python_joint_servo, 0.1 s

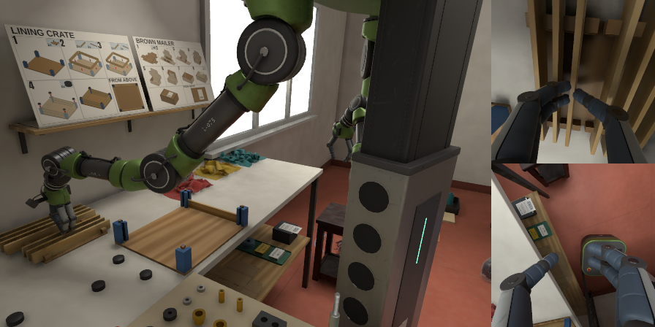R joints 51 -3 136 34 -105 141, 338 -446 175, 0 0 -100, -100 -9 0, 44, tips 0 -31 146, 12 30 146, -12 30 146. L joints 33 37 55 9 -58 165, 636 561 43, -8 -3 -100, 94 34 -9, 2, tips 0 8 144, 12 -11 146, -12 -11 146. Torso joints 609. Base. Camera -393 680 553, 73 -61 -31, -63 -77 2
right.servo_j([0.898, -0.051, 2.367, 0.589, -1.829, 2.453])
right.gripper.move(0.044)
right.move_thumb(0.000, -0.031, 0.146)
right.move_index(0.012, 0.030, 0.146)
right.move_middle(-0.012, 0.030, 0.146)
left.servo_j([0.567, 0.651, 0.964, 0.150, -1.020, 2.878])
left.gripper.move(0.002)
left.move_thumb(0.000, 0.008, 0.144)
left.move_index(0.012, -0.011, 0.146)
left.move_middle(-0.012, -0.011, 0.146)
torso.move(0.609)
base.move(0.000, 0.000, 0.000)

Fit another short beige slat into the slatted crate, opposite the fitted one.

right.move_index(0.012, 0.030, 0.147)
right.move_middle(-0.012, 0.030, 0.147)
left.servo_j([0.568, 0.651, 0.974, 0.149, -1.031, 2.879])
left.gripper.move(0.000)
left.move_thumb(0.000, -0.017, 0.129)
left.move_index(0.012, 0.012, 0.135)
left.move_middle(-0.012, 0.011, 0.134)
